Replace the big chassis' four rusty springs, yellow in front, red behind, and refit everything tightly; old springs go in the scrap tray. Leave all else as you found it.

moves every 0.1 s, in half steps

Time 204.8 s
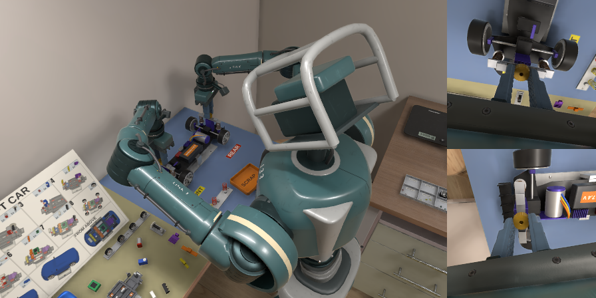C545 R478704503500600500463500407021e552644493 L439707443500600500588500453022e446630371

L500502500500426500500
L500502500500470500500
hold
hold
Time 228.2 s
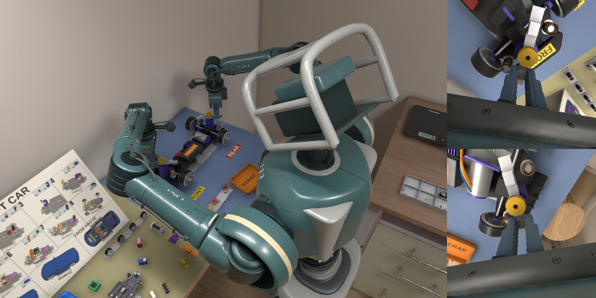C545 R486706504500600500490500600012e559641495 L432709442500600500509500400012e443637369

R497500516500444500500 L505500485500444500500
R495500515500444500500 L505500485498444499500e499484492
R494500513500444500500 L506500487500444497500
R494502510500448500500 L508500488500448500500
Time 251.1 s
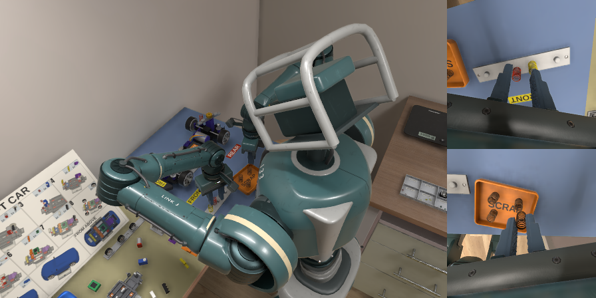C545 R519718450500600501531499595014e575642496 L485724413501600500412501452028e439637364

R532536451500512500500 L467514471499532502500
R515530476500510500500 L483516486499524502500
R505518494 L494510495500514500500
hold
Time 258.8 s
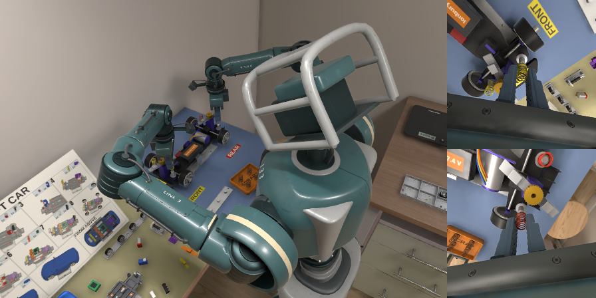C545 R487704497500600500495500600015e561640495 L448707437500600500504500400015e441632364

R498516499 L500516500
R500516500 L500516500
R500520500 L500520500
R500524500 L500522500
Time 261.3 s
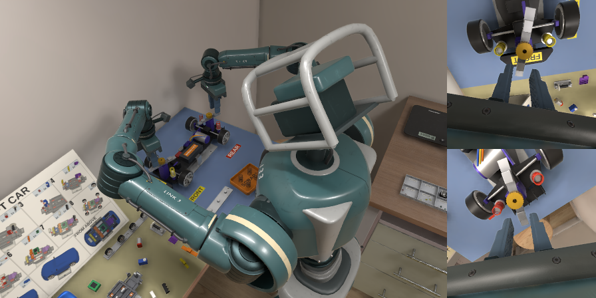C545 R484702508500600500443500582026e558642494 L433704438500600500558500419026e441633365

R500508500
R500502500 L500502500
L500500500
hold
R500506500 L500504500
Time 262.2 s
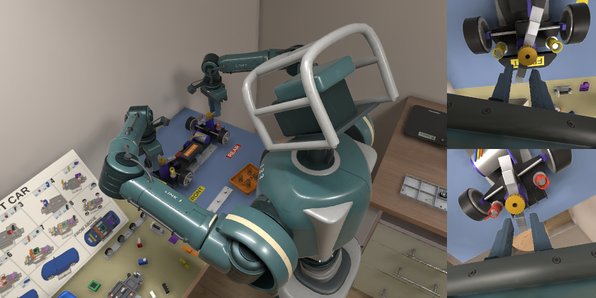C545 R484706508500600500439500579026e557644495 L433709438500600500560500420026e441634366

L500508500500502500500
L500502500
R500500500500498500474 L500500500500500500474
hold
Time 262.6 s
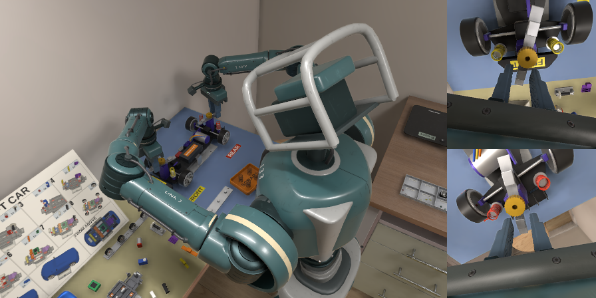C545 R484707508500600500438500579026e557644495 L433710438500600500560500420026e441635366

R500500500500500500500
hold
hold
hold
L500498500
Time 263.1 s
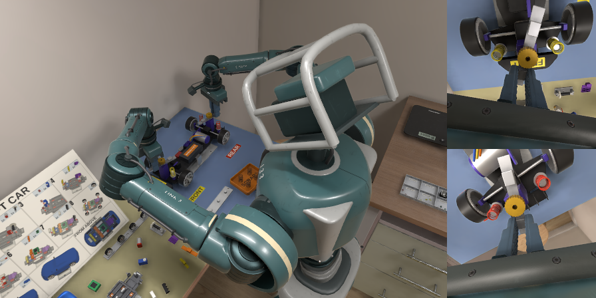C545 R484707508500600500438500579012e557644495 L433710438500600500560500420012e441635366

R500496500 L500494500
R500490500 L500490500
L500492500
hold
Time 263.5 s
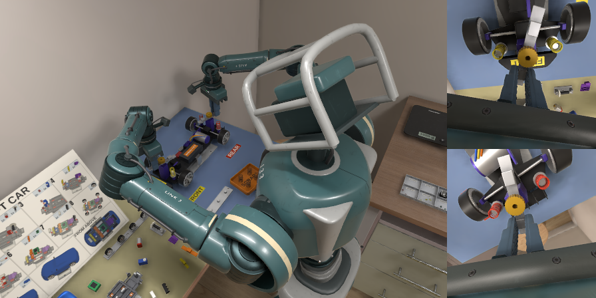C545 R484706508500600500438500579012e557644495 L433708438500600500560500420012e441635366

hold
R502500494500522500500 L496500505500524500500
R506500490502546501500e507490501 L494500510500546500500
R506500487502556501500e510490501 L494500513500554500500
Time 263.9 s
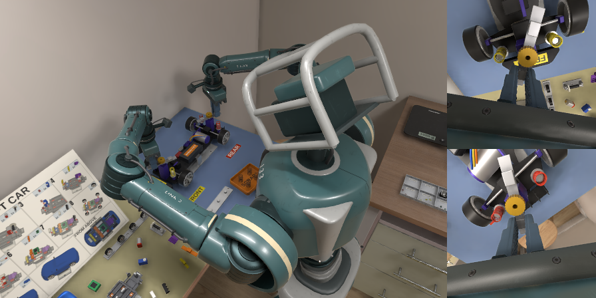C545 R485706507500600500456499590012e558643495 L432708440500600500542500409012e441636367

R506498487500556500500e507494501 L495500515502554501500
R505500485500556500500e503492500 L498500514502556501500
R502500486500556500500 L498500514500556500500
R502500486500556500500 L498500514500556500500
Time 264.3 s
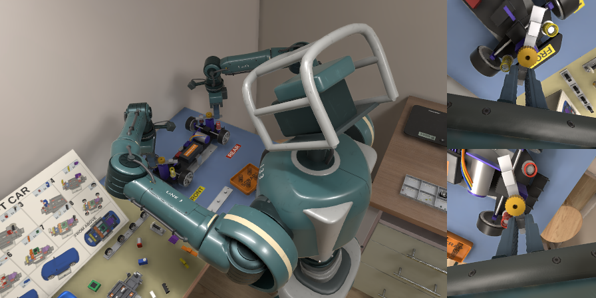C545 R486706503500600500495500600012e559641495 L432708443500600500503500400012e442638369

R499500486500556500500 L501500514500554500500e508506515
R499500486500558500500 L503500515500554500500e509504514
R497500485500556500500 L504500514500556500500e508506512
R495500485500556500500 L504500514502556501500
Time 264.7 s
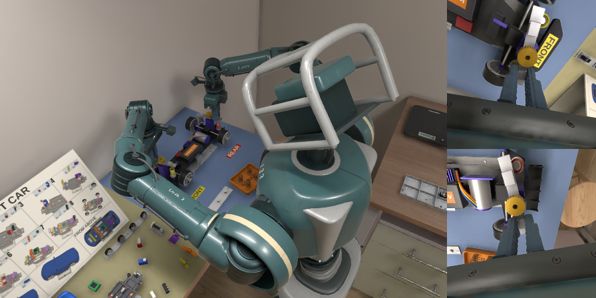C545 R485706500500600500535500594012e559640494 L432709445500600500463500407012e444640372

R493500486500552500500 L505502512502552501500
R495504493500534500500 L503506508500532500500
R498508499 L503510503
R500508500 L500504503500502500500
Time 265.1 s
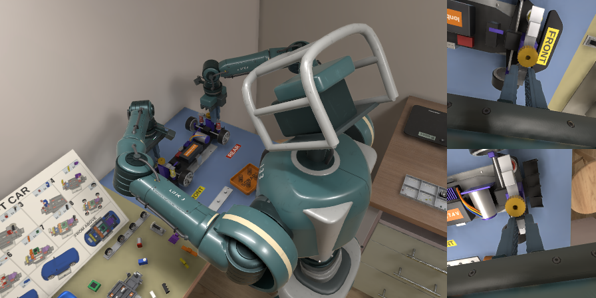C545 R485707499500600500554500584012e558640494 L433710447500600500446500416012e444642373

L500502500
hold
hold
R500500500500500500520 L500500500500500500520
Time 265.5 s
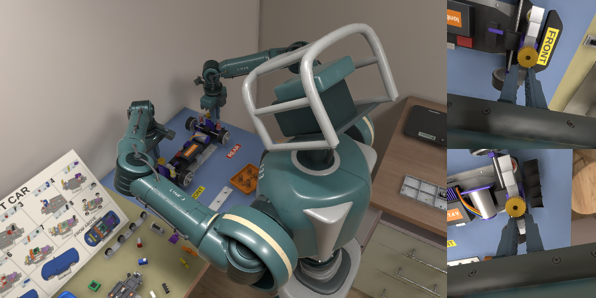C545 R485707499500600500553500585012e558640494 L433710447500600500446500416013e444642374

hold
hold
hold
hold
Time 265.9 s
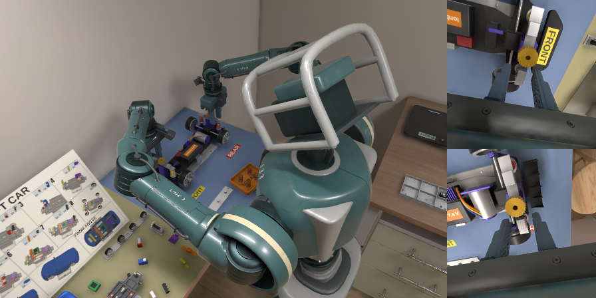C545 R485707499500600500553500585032e558640494 L433710447500600500446500416032e444642374

hold
L500498500
R497492500 L503492497
R493486505 L507486495
R481484513 L519484487
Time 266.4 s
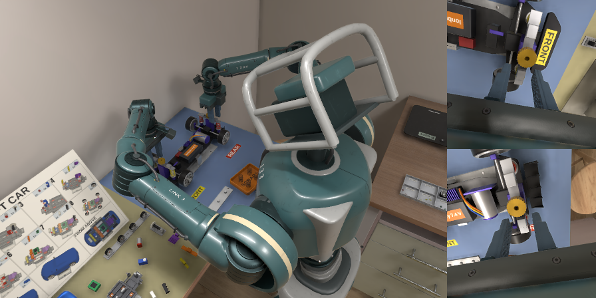C545 R484706500500600500553500585032e558640494 L434708446500600500446500416032e444641373

R471488518 L527488481
R471492518 L527492481
R480496514500494500500 L520494486500492500500
R489498506500454500500 L514496493500456500500e501482496
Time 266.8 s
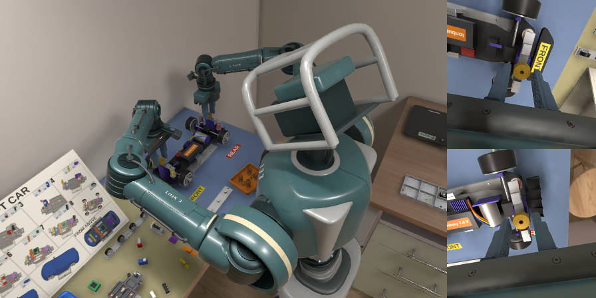C545 R479704503500600499549500587032e552640493 L439706443500600500450500413032e442638369

R497500503500410500500 L505500497500416500500e504482501
R499500502500386500500 L500500500500398500500
R500500500500382500500 L500502500501392498500
R500500500499382502500 L500500500501392498500e506486502
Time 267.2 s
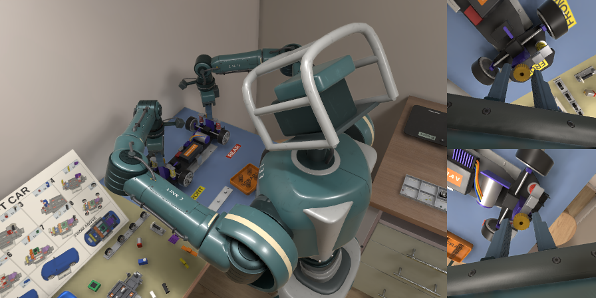C545 R478704503500600500471500596032e552642493 L439706443500600501521500402032e443635369

R500500500499382502500 L500500500500392497500
R502500501500382500500 L500498500500392500500
R500500500498382499500e498500499 L500502500500392500500e509484505
R500500500498380499500 L500500500500392500500
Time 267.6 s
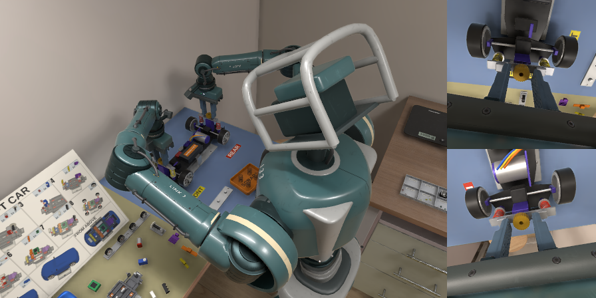C545 R478704503500600500409500541032e552643493 L439706443500600500584500445032e444632370

R500500500498380499500 L500500500500398500468
R500500500498382499500 L500500500500434500500
R500500500499382502500
R500500500499382502500 L500500500500496500500
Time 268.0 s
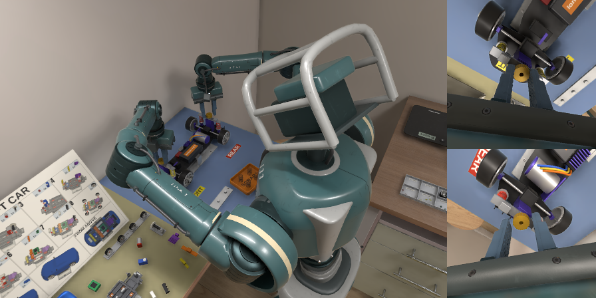C545 R478704503500600500409500459032e552644493 L439706443500600500598500481022e445631370

R500500500500382500500e500500500 L500500500500508500500e502496501
R498500499498380499500 L500500500500550500500e498502499
R500500500498388499468 L500500500500594500500
R500502500498430499500 L500500500500618500500e491516495
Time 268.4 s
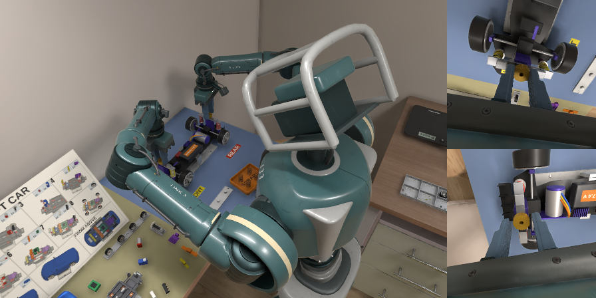C545 R478704503500600500467500406028e552645493 L439706443500600500580500440022e445632370

R500500500500472500500 L500500500500624500500
L500500500500624500500
R500500500500508500500 L500500500500624500500e493516496
R500500500500550500500 L500500500500624500500
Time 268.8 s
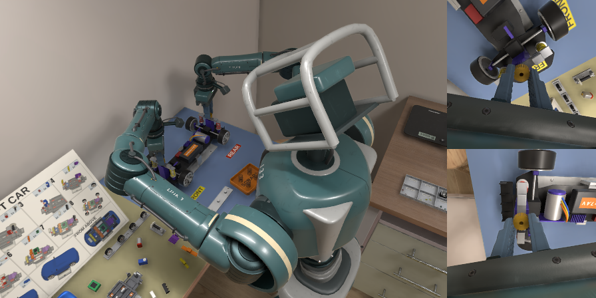C545 R478704503500600500466500406022e552645493 L439707443500600500504500400022e443635369

R500500500502596501500 L500500500500626500500e496512499
R500500500502620501500 L500500500502624501500
R500500500503624500500 L500500500500624503500e496512499
R500500500503624500500 L500500500500626500500
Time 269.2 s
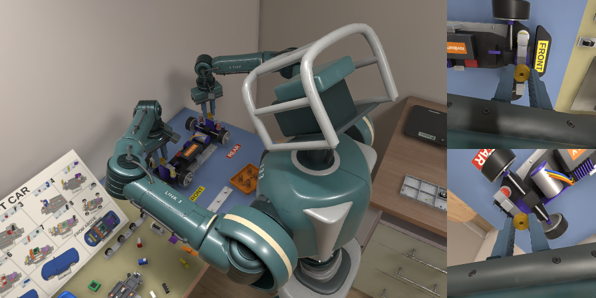C545 R478704503500600499407499463022e553645493 L439707443500600500424500435022e442638369

R500500500503624500500e498488499 L500500500500626500500e497510500
R500500500501624498500 L500500500502624501500
R500500500501624498500 L500500500502624501500
R500500500503624497500 L500500500500624503500e498508499
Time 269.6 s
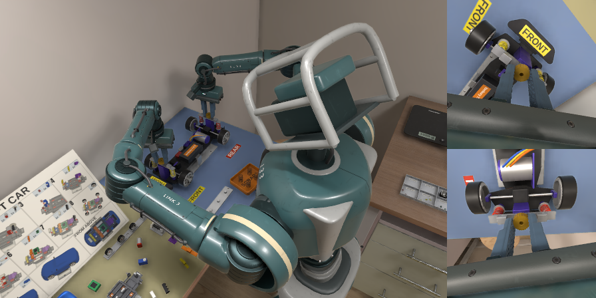C545 R478704503499600499413499549022e553643493 L439707443501600500402501519022e441641368

R500500500503624497500 L500500500500624503500
R500500500501624498500e495488496 L500500500500624503500e498504499
R500500500501626498500 L500500500502624501500
R500500500501624498500 L500500500502624501500e498502499
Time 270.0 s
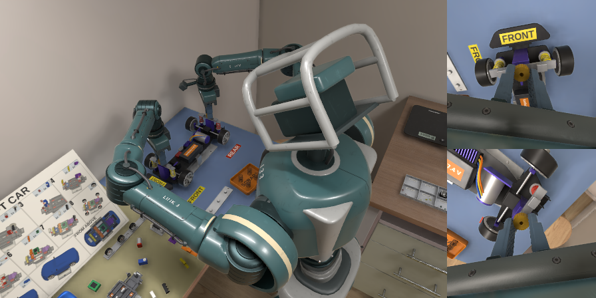C545 R478704503500600500484500599022e552642493 L439707443501600499453501588022e441643368

R500500500501624498500 L500500500502624501500
R499500502503624500500 L500500500502624501500
R499500502503626500500 L500500500502626501500e497506495
R499500502503624500500 L500500500503626500500
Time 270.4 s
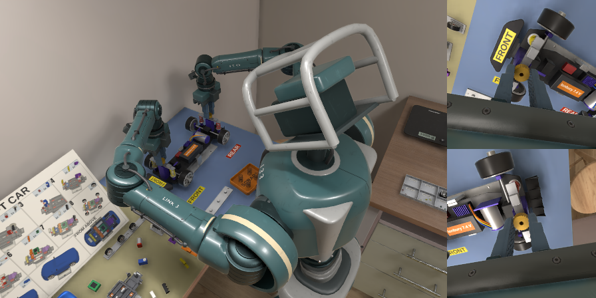C545 R478704503500600499567501574022e552641493 L439707443500600499540501592022e441644368

R499500502503624500500e495484496 L500500500503626500500
R499500502504624498500 L500500500503624500500
R499500502503624497500 L500500500503616500500e497502497
R499500502503626497500 L500500500501574498500
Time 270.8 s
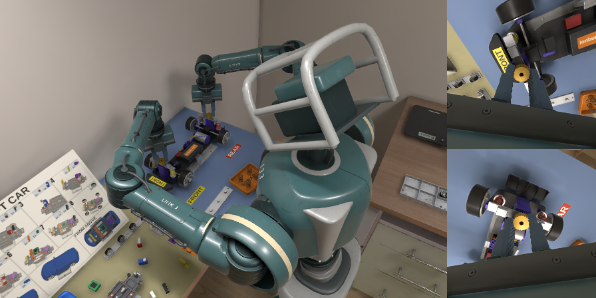C545 R478704503499600499600501494022e552638492 L439707443500600500595500531022e440646368

R500500503503624497500 L500500500500528500500
R502500501501624498500
R502500501501624498500e494482495
R500500500501624498500
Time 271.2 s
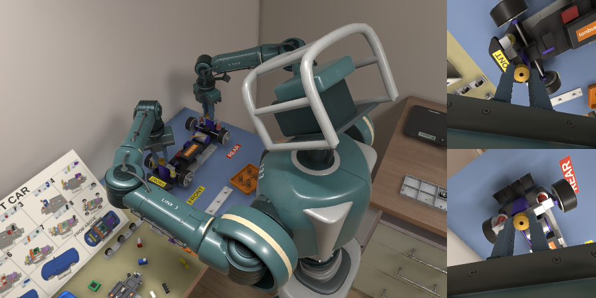C545 R478704503499600500558500418022e551636491 L439707443500600500596500526022e440645368

R500500500501616498500
R500500500501576498500
hold
hold
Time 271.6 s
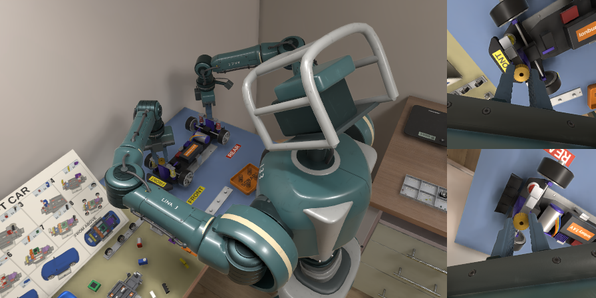C545 R478704503499600500516500401021e551634491 L439707443500600500596500526022e440645368

hold
R502498501501450498510 L500498500500452500510
R502498501498402499508 L500498500501402498508
R500498500498378499500 L500498500501380498500
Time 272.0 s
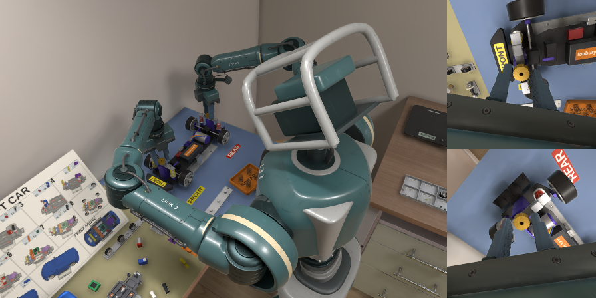C545 R478704503500600499558500418029e551635491 L439706443500600500576500565030e440645368

R500500500500376500500 L500500500498378499500e505488504
R500500500500378500500 L500500500498378499500
R502500501498378499500e502506501 L499498502500378500500
R500500500498376499500 L500500500500378500500
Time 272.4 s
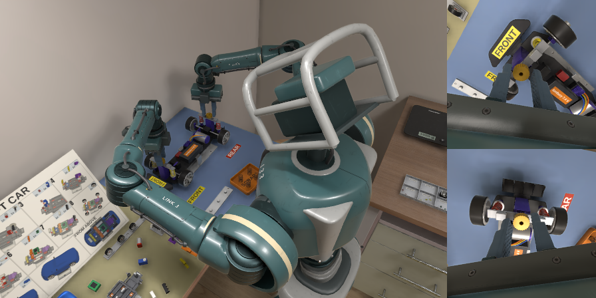C545 R478704503500600500600500493029e551638492 L439706443500600500498500600030e440644368

R500502500500376500500 L500500500500376500500
R500500500499376502500 L500500500500376500500e503490503
R500498500497378500500 L500500500500378500500
R500500500498376499500 L500500500501378498500
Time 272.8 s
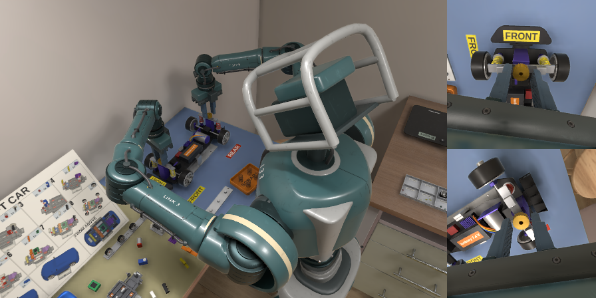C545 R478704503500600500568500573029e552640492 L439706443500600500421500562030e441642368

R500502500500376500500e500504500 L500500500501380498500e500490500
R500500500499376502500 L500500500500378497500
R500498500499378502500 L502498501498378499500e506486502
R500500500498378499500 L502500501498378499500
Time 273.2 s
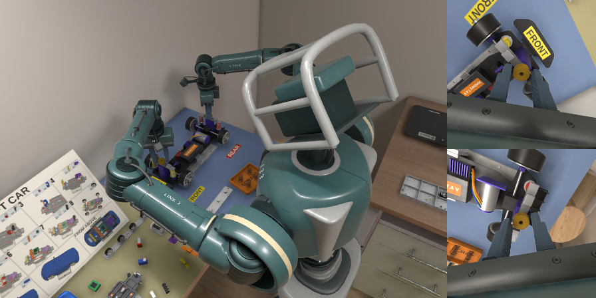C545 R478704503500600500487500599029e552641493 L439706443500600500402500479030e441640368

R500502500498376499500 L500500500500378500500e504486501
R498502499498376499500 L498500499500376500500
R500500500499376502500 L498500499500378500500e504486501
R500498500499376502500 L500500500501378498500
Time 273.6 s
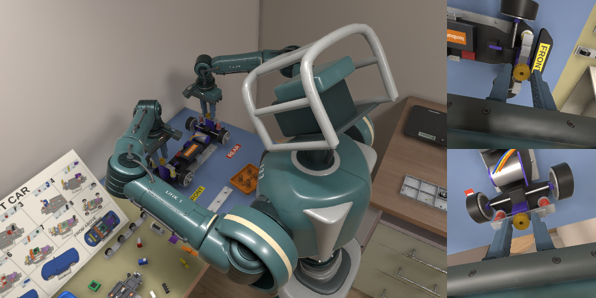C545 R478704503500600500414500552029e552643493 L439706443500600500454500411030e442638369

R502500501497376500500 L500500500501378498500e504484501
R500500500498376499500 L500500500500376500500
R500500500500378500500 L500500500498378499500
R498500499500376500500e500500500 L500500500498378499500e509486505
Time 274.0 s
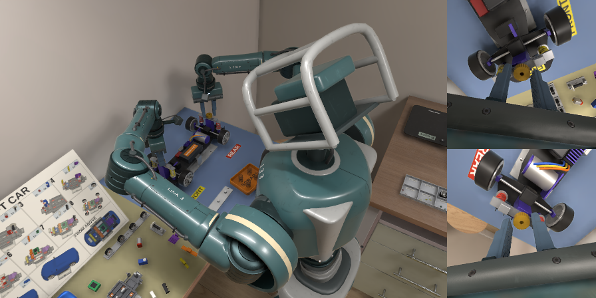C545 R478704503500600500406500466029e553645493 L439706443500600500539500408030e443635369

R500502500498376499500 L500500500500378500500
R500502500498376499500 L500500500500378500500e509482502
R500502500497386500470 L500504500501386498470
R500502500499426502500 L500502500500426500500
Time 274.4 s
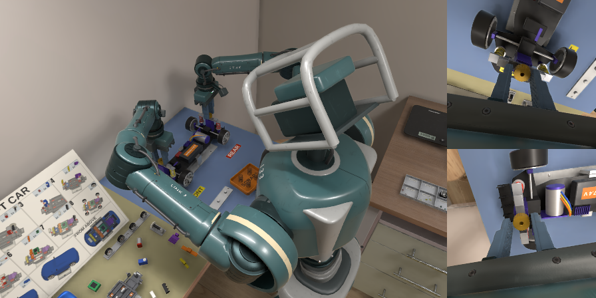C545 R478704503500600499462500408024e552646493 L439707443500600500594500467024e445632370

hold
hold
R500500500501508498500 L500500500500508500500
R500500500501550498500 L500500500500550500500e498502499
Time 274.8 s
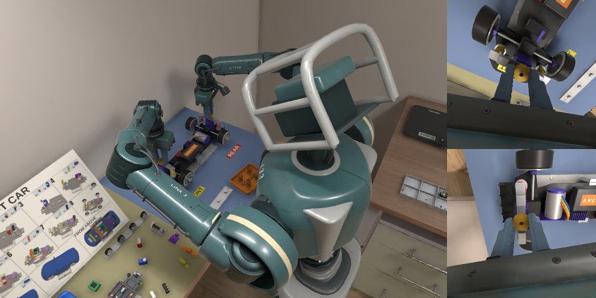C545 R478704503500600500462500408021e553646494 L439707443500600500594500466022e445632370

R500500500501596498500 L500500500502596501500
R500500500503618500500 L500500500502618501500
R500500500503624500500e498490499 L500500500502624501500e491516498
R499500502503624500500 L500500500502624501500
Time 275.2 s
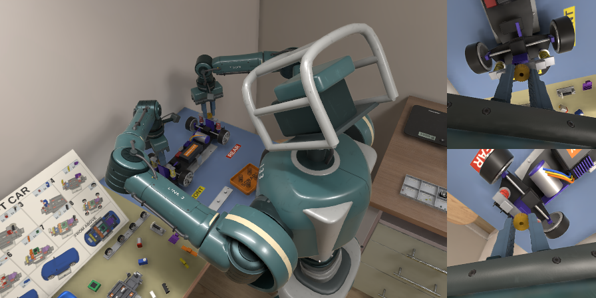C545 R478704503499600499406499467021e553645494 L439707443500600500537500407022e444634370

R499500502501624498500 L500500500502624501500e494512498
R499500502501624498500 L500500500502624501500
R500500500503626497500 L500500500502626501500e494510495
R502500501503626497500 L500500500502626501500
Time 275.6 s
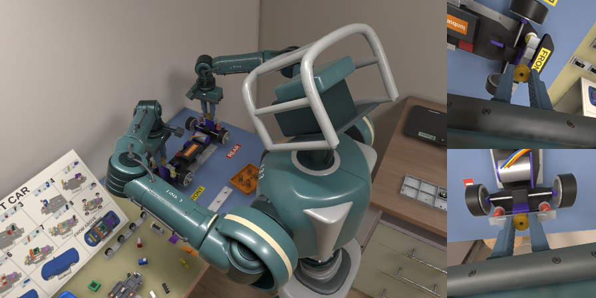C545 R478704503499600500415500553021e553644493 L439707443500600500451500413022e442637369

R502500501501624498500e497486497 L500500500502624501500
R500500500501624498500 L500500500500624500500
R500500500501624498500 L499500502500624500500e497510497
R500500500501624498500 L499500502500624500500
